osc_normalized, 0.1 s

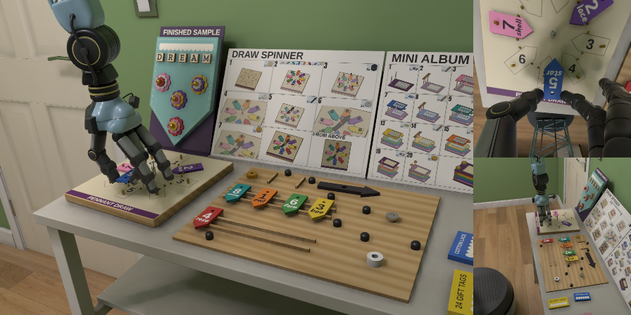R 599 1 80, 0 -2 -100, -5 -100 2, 30, tips 0 -28 176, 30 95 176, 0 25 177, -30 95 176. Camera -135 -589 495, 84 36 -40, 36 -93 -8

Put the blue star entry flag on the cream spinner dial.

[0.005, 0.019, -0.045, 0.002, 0.002, -0.048, 0.80, 0.000, 0.000, 0.000, 0.000, 0.000, 0.000, 0.000, 0.000, 0.000, 0.000, 0.000, 0.000]
